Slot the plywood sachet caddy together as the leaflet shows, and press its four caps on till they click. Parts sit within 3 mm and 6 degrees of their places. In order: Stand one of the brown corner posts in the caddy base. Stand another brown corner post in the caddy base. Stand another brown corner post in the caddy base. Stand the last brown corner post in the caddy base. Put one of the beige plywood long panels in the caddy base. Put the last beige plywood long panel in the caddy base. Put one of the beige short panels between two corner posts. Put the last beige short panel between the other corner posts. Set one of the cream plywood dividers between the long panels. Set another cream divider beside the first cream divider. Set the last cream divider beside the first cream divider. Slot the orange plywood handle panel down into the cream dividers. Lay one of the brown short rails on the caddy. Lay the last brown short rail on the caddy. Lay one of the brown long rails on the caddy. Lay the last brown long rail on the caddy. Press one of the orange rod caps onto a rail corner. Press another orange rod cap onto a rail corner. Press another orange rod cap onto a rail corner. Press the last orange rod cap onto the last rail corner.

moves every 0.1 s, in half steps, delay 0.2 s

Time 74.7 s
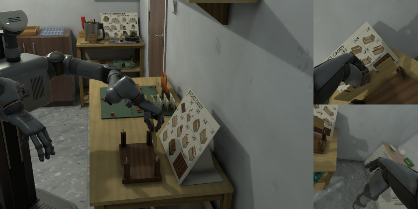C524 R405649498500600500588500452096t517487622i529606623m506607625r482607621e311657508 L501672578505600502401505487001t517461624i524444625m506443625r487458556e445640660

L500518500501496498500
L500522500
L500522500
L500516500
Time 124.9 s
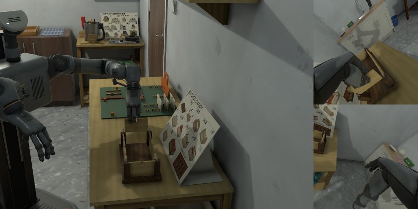C524 R405649498500600500588500452096t517487622i529606623m506607625r482607621e311657508 L474678612501600496487504599001t516461624i524443625m506444625r486457557e431648715

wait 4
L499500502
L499502502
L500506500
L500508500
L500506500
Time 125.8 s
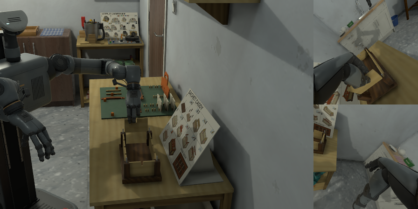C524 R405649498500600500588500452096t517487622i529606623m506607625r482607621e311657508 L474678612501600496487504599001t516461624i524444625m506444625r486457557e431648715

L500504500
hold
hold
hold
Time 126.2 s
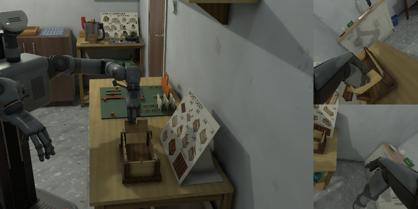C524 R405649498500600500588500452096t517487622i529606623m506607625r482607621e311657508 L474680612501600496487504599001t516461624i524444625m506444625r486457557e431649715

L500504500
L500512500
L500526500
L500538500498500499500
L500550500
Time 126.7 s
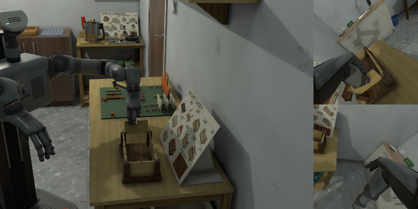C524 R405649498500600500588500452096t517487622i529606623m506607625r482607621e311657508 L474682612501600496487504599001t516461624i524444625m506444625r486457557e431650715

L500554500
L500548500
L500538500
L500522500
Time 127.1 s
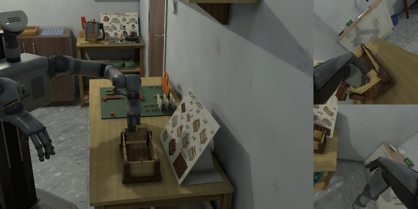C524 R405649498500600500588500452096t517487622i529606623m506607625r482607621e311657508 L474692612501600495487505599001t516461624i524444625m506444625r486457557e429654715

L500508500
hold
hold
L500502500t501490497i500506498m500505498
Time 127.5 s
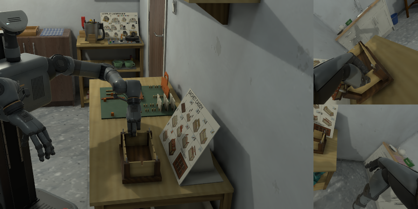C524 R405649498500600500588500452096t517487622i529606623m506607625r482607621e311657508 L474696612501600495487505599001t516461624i524444625m506444625r486457557e429655715

Lt500497499i500502499m500502499
Lt500501500i500499500m500499500
Lt500501500i500498500
Lt500501500i500498500m500498500
Lt500502500i500498500m500497500
Lt500506500i500495500m500494500r500501501
Lt501506500r500501505
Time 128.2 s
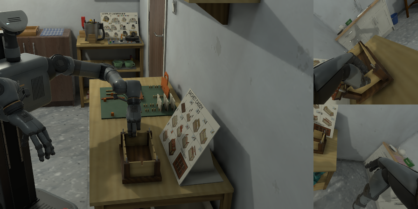C524 R405649498500600500588500452096t517487622i529606623m506607625r482607621e311657508 L474697612501600495487505599007t516464624i525441625m506441625r486457557e429655715

Lm500497500r500503507
Lr500502507
Lr500501505
hold
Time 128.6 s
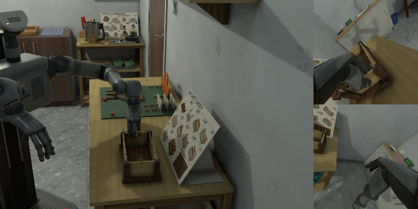C524 R405649498500600500588500452096t517487622i529606623m506607625r482607621e311657508 L474697612501600495487505599016t517469624i525437625m506437625r487460563e429655715

L500496500r500500502
L500484500
L499472502
L498468499
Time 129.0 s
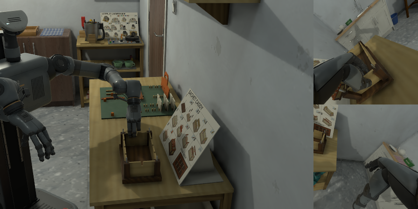C524 R405649498500600500588500452096t517487622i529606623m506607625r482607621e311657508 L474695612501600495487505599016t517470624i525437625m506437625r487460567e429655715

L498470499
L500482500
hold
hold
